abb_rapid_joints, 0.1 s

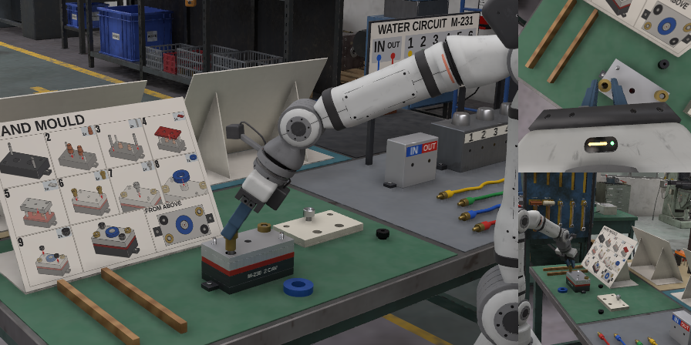R joints -35 -5 121 0 33 0, 443 270 114, 43 30 -85, 57 -82 -1, 24. Torso joints 261. Base. Camera -574 1113 624, 71 -63 -30, -66 -75 1
MoveAbsJ [-35.1,-5.1,120.8,0.4,32.8,-0.1], vmax, fine, tool0;
g_MoveTo 23.7;
Set_torso [261.5];
Set_base [0.0,0.0,0.0];

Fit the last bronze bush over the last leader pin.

MoveAbsJ [-35.0,-4.6,122.3,0.4,30.7,-0.1], vmax, fine, tool0;
g_MoveTo 0.7;
Set_base [0.2,0.0,0.0];
